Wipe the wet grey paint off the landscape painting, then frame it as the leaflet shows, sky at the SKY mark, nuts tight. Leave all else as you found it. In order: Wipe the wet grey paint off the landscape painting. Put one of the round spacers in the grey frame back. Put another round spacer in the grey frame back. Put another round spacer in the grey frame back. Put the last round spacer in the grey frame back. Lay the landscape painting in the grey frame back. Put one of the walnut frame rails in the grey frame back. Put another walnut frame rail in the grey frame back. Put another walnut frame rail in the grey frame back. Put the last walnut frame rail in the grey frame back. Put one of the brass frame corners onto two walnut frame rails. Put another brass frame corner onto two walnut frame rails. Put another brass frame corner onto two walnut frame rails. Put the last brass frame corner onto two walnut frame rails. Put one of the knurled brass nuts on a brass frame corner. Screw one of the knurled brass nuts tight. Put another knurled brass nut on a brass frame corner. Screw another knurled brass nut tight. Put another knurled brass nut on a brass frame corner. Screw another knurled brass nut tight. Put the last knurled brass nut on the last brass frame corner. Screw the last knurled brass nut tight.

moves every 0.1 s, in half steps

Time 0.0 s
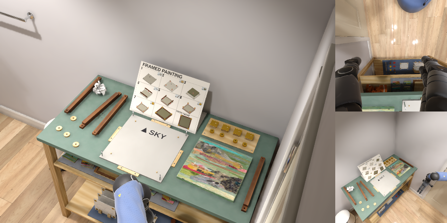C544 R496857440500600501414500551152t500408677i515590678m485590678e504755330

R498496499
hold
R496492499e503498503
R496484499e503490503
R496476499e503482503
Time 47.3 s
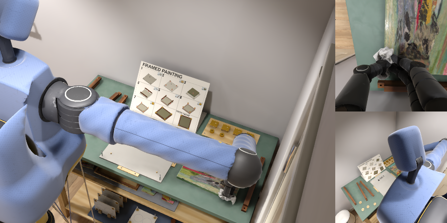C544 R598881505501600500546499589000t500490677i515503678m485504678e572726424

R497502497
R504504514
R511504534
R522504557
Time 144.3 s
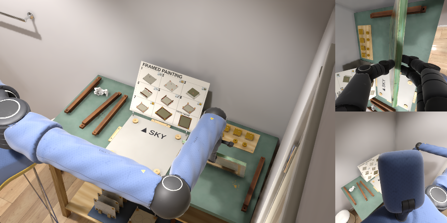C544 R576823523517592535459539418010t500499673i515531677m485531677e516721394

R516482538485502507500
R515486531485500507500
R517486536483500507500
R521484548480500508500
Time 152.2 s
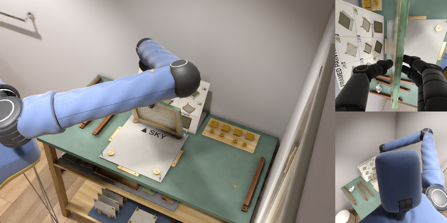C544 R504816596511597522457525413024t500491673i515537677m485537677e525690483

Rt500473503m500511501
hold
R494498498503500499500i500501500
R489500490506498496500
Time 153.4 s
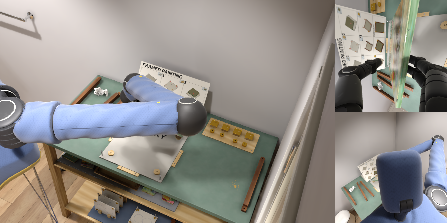C544 R493826575524583550464555425063t500463676i515549678m485549678e530706452

R467550444517500493500
R469552449513498494500
R471558449508498496500m500499499
R474560455504500499500i500498500e487568430
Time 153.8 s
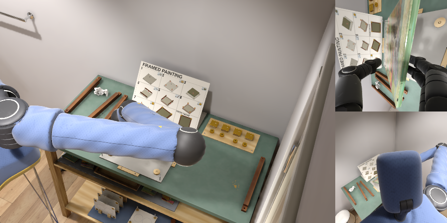C544 R488837564528578557467563430063t500463676i515549678m485549678e529722436

R476562460504500499500m500498499e486560438
R477566464
R478570467
R481574470
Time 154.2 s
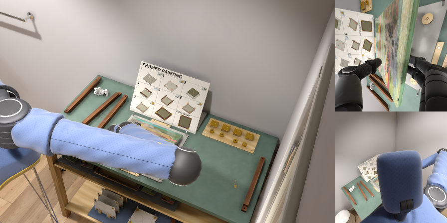C544 R484852556529577557467564431062t500463676i515548678m485548678e527735428

R482574472e485556469
R485578478m500499500e488552485
R485578482e488554485
R488572487m500499501e481566476
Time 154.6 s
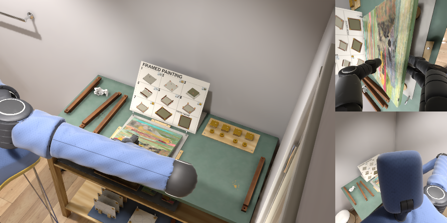C544 R482868551529577557467564431062t500463676i515548678m485548678e525746425

R491560490e475568463
R495542496e478554467
R494524498e485534478
R496510499e491516484
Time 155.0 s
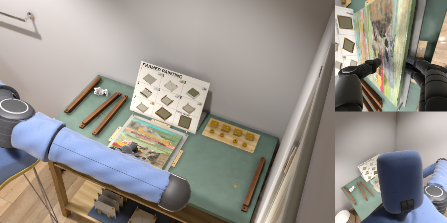C544 R481878549528577558467564431059t500463676i515545678m485544678e521757420

R496508499
R495504496i500505500m500505500
R493504491i500506500m500507500
R489504488i500508501m500509501
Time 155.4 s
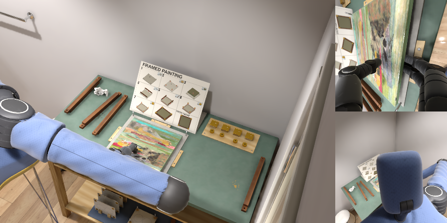C544 R480878548528577558467564431056t500463676i515542677m485541678e520758418

R488502485i500510501m500511501
R488496485i500511501m500512501
R489494488i500512501m500513501
R491492490i500511501m500512501
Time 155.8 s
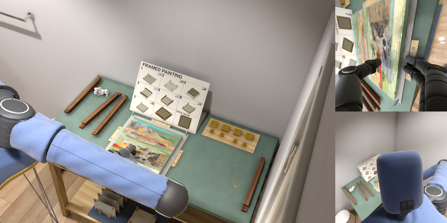C544 R479877545528577558467564431060t500463676i515547678m485546678e519758415

R492494493i500508501
Rm500506500
R496498501i500503500
hold
Ri500502500m500503500
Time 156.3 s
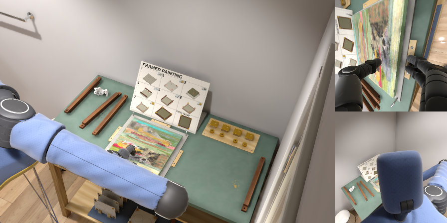C544 R478877544528577558467564431065t500463676i515551678m485551678e519758414

Ri500501500m500502500
hold
Ri500501500m500501500
Ri500499500
Rm500500501
Rm500499500
Ri500498500
Ri500497500
Ri500496500m500498500
Ri500495500m500496500
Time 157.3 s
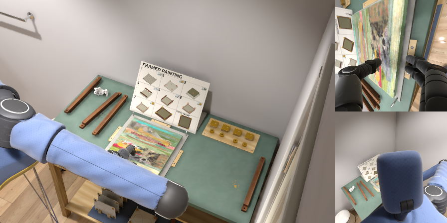C544 R478877544528577558467564431062t500463676i515547678m485549678e519758414

R499494504i500494500m500494500
R503490510i500493500m500493500
R507488517i500493500m500492500
R507488517i500493500m500492500
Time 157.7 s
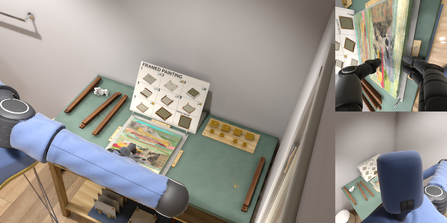C544 R479875547528576558467565431054t500463676i515540678m485541678e519758415

R505490515m500493500
R504492512i500495499
R502496511
R502496513i500497499m500498499
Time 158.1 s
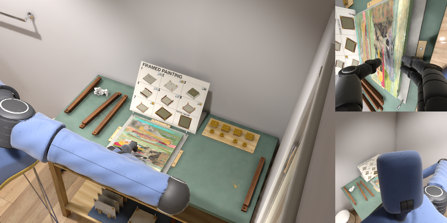C544 R481875549528577558467564431050t500463676i515536678m485536678e520757417

R502496513m500498499
R504498514i500498500e505494510
R503498510e505492510
Re502494505
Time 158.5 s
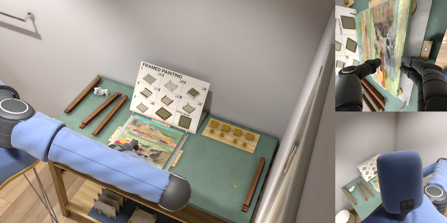C544 R482874551528576558467564431049t500463676i515535678m485535678e521756420

R498496499m500499500
R497490497
R495486496
R495486496i500500501m500501500
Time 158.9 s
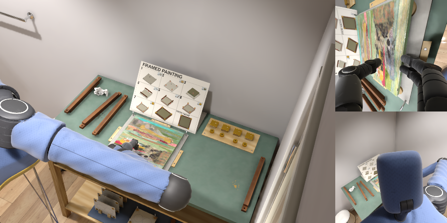C544 R481873551528576558467564431048t500463676i515534678m485534678e521755419

R494480498t500492500i500509500m500509500
R494464498500502500500t500490500i500511500m500511500
R490454499497508501500i500510500
R485450499494518504500
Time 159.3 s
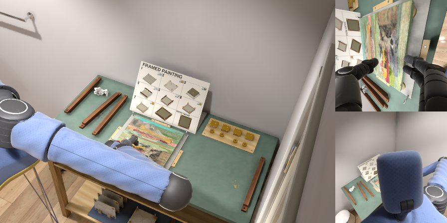C544 R480866550530577556464564432067t500454676i515544678m485544678e522752418

R479450499492524506500
R479460499492524506500
R484472498492522504500e518492564
R484482497492520504500e516496574
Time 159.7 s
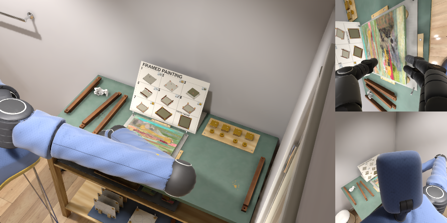C544 R477859549535581548451559436069t500453676i515545678m485545678e525749429

R486484497492520504500e520490594
R485482499492520504500
R484484498492520504500
R486484497493522502500
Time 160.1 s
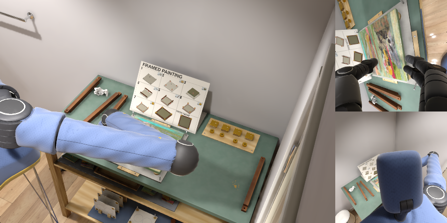C544 R474856548537583541441556442069t500453676i515545678m485545678e528747448

R486486497490524503500
R484488498490526505500
R484490498490530505500e494460649
R480494497492530506500e487436650
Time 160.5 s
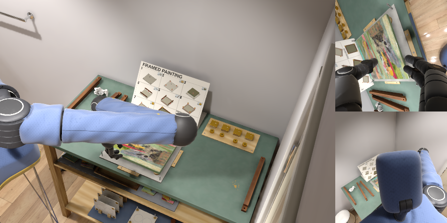C544 R471854548540586531428550452069t500453676i515545678m485545678e528742475

R480494497492532506500e481422644
R474496495490540509500e474424633
R469494493490548511500e472428622
R470498494492544512500e473432592
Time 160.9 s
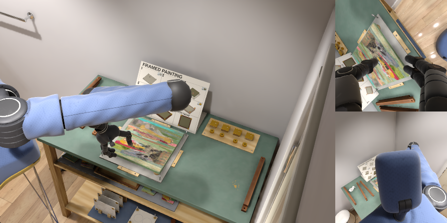C544 R467854546540590518416544469069t500453676i515545678m485545678e522727504

R476496496492534510500e477436564
R475498493493534513500e480436550
R471498492495542513500e483446536
R470496494497544516500e496468505
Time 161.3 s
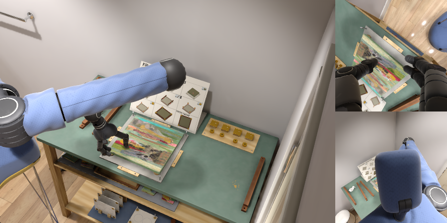C544 R461854544535594503406535495069t500453676i515545678m485545678e517714517

R470498494498542516500
R475496493500536513500
R477498494500532511500
R477498494502534511500
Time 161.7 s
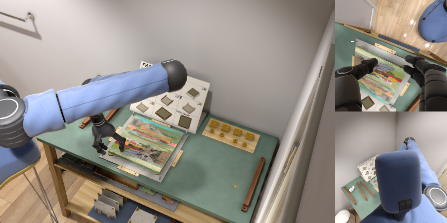C544 R456853543526596496406526520069t500453676i515545678m485545678e518713515

R475498493502536511500
R475498493502534511500
R479498495503530510500
R482498496504522508500e511502470
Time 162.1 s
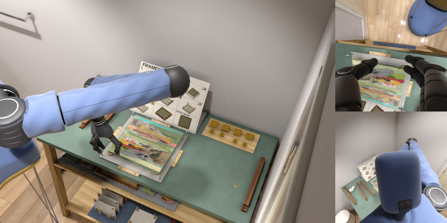C544 R452854541518598493411520540069t500453676i515545678m485545678e520715509

R486498497504518506500
R482496496504526508500
R475496493505536510500
R469500491509542512500
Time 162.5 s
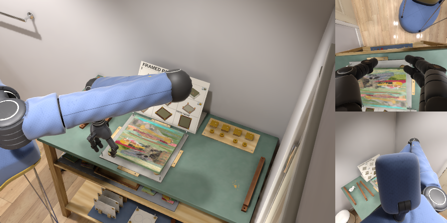C544 R448853540510599493421512560069t500453676i515545678m485545678e522716505

R470498489511546512500e526534427
R472496490511542510500e522536427
R476498491509534510500
R479500495506526506500
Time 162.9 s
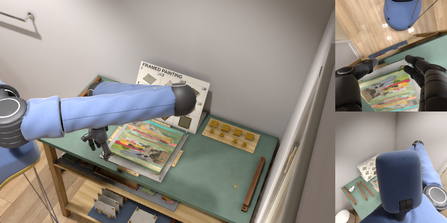C544 R443854538502600498441502581069t500453676i515545678m485545678e526722493

R484498497505520504500
R490498499
R494498500502504501500
hold
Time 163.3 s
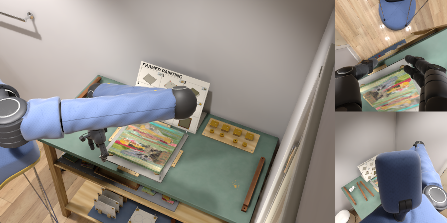C544 R442853538500600500447500585069t500453676i515545678m485545678e526724491

hold
R498498499
B503495507
B509486521
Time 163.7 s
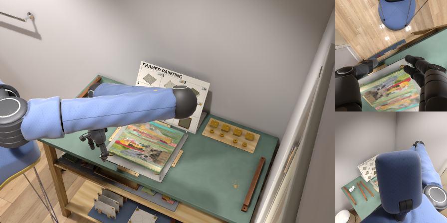C544 R442853539500600500446500584069t500453676i515545678m485545678e527724491

B517476537
B523468550
B528461560
B532457566
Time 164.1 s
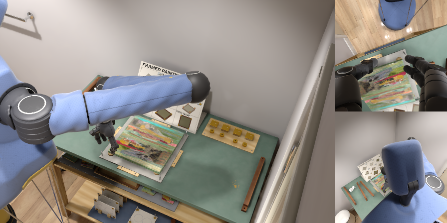C544 R451854551500600500433500575069t500453676i515545678m485545678e541724513

B533456568
B531459564
B527464557
B521470546
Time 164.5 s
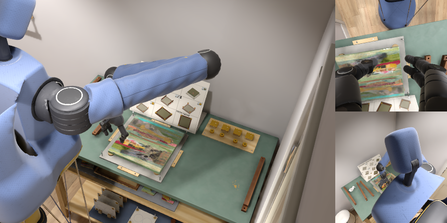C544 R458854568500600500421500562069t500453676i515545678m485545678e552724548

B514479531
R496496494500500500500 B507490515
hold
hold
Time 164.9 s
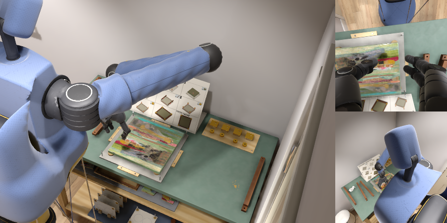C544 R459853571500600500419500558069t500453676i515545678m485545678e555724559

hold
hold
hold
hold
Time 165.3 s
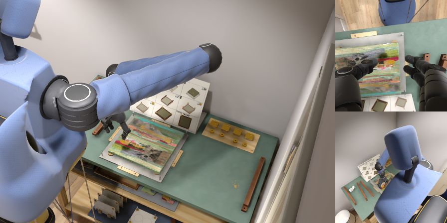C544 R459854571500600500419500559069t500453676i515545678m485545678e556724558

hold
hold
R512502513
R530506528
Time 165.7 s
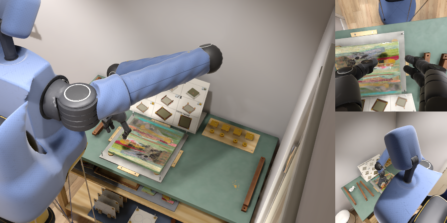C544 R461854573500600500419500558069t500453676i515545678m485545678e556724557

R550510545
R559512555e532494452
R554512551e524492462
R540508537
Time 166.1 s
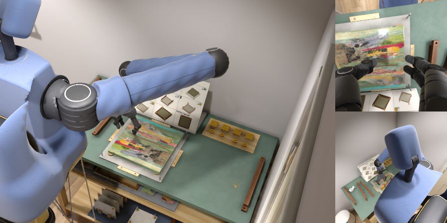C544 R472857583500600500419500558069t500453676i515545678m485545678e561723549

R530506530501498498500
R528504529
R535506534
R544508539
